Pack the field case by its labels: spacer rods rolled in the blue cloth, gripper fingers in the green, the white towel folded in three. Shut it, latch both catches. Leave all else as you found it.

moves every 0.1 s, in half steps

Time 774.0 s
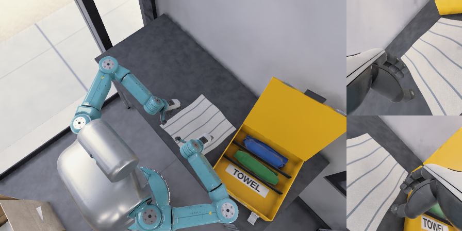C567 R522801338500600500577500564040t515519624i521574625m504574625e537760257 L486801385500600500419500441040t515481624i521426625m504426625e410740417

R502498498 L502500498
hold
hold
hold
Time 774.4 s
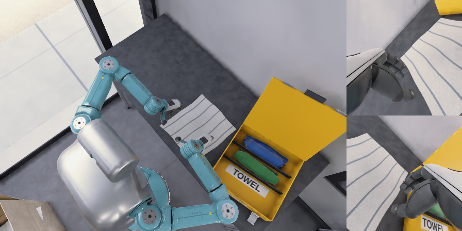C567 R523801338500600500577500564040t515519624i521574625m504574625e537760257 L486801385500600500419500441040t515481624i521426625m504426625e411740417

R502514502 L502514502e502500500
R506530506 L506528504
R510546509 L512544509
R513556511502500498500 L513558511
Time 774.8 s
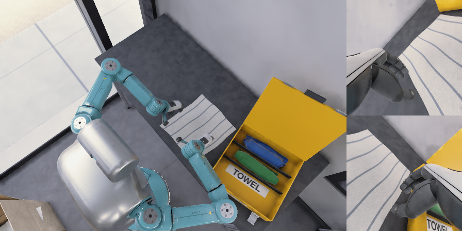C567 R524808339500600500577500564040t515519624i521574625m504574625e536763257 L488808386499600500419500441040t515481624i521426625m504426625e412742417

R513562511 L513564511
R513562511 L511562511500500498500
R513556511e492518502 L511556511e506526496
R512548509 L510548509
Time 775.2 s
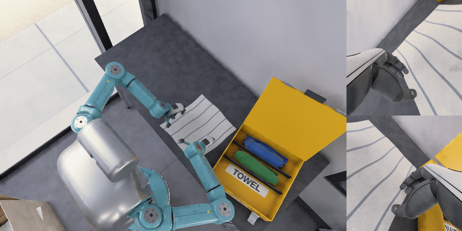C567 R527820342500600500577500564040t515519624i521574625m504574625e534769257 L491820388500600500419500441040t515481624i521426625m504426625e414750416

R508536506 L508536506
R504526504 L506526504
R502512504 L504512502
hold
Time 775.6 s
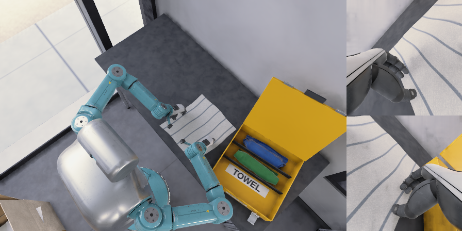C567 R528825343500600500577500564040t515519624i521574625m504574625e533771257 L492825389500600500419500441040t515481624i521426625m504426625e415753415

hold
hold
R502504498 L500506500
R502510498 L500510500
R500514498 L500514500
